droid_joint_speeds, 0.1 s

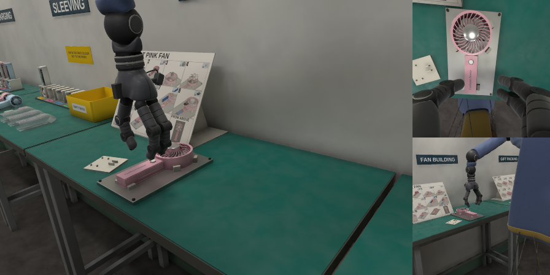R joints 122 30 -124 123 -63 14 -82, 628 -130 103, -1 -2 -100, -17 -98 2, 68, tips 0 -47 175, 15 44 175, -15 44 176. Torso joints 596. Base. Camera 148 -634 376, 77 52 -36, 54 -84 -7

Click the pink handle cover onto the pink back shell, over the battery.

[0.23, 0.16, 0.03, 0.04, -0.12, 0.22, -0.12, 0.54, 0.000, 0.000, 0.000, 0.000, 0.000, 0.000, 0.000, 0.000, 0.000, 0.006, 0.000, 0.000, 0.00]
